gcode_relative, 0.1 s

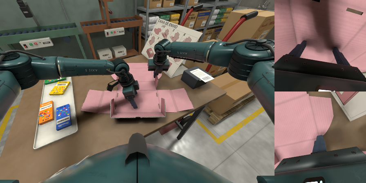R 640 -115 50, 27 1 -96, 1 -100 -1, 0. L 475 11 17, 1 -28 -96, 100 2 0, 90. Base. Head 0 46. Camera 107 0 452, 70 0 -71, 0 -100 0

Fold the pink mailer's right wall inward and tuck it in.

T1 G91 G1 X-3.4 Y-0.2 Z3.1 A0.1 B-0.3 C0.0 S0.0
